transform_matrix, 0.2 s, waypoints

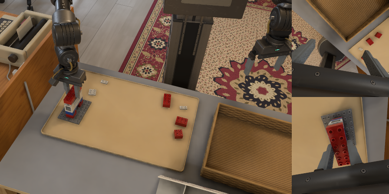R 503 -526 116, 0 0 -100, -27 -96 0, 30. L 527 161 333, 0 0 -100, 31 -95 0, 110. Camera 1373 -275 1087, -67 3 -74, -3 100 7
right matrix: 0.962 -0.272 0.001 0.503 -0.272 -0.962 0.005 -0.526 -0.001 -0.005 -1.000 0.116; gripper: 0.030
left matrix: 0.952 0.306 0.001 0.527 0.306 -0.952 -0.002 0.161 0.000 0.002 -1.000 0.333; gripper: 0.110

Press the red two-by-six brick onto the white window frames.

right matrix: 0.963 -0.270 0.001 0.503 -0.270 -0.963 0.003 -0.526 0.000 -0.003 -1.000 0.116; gripper: 0.018
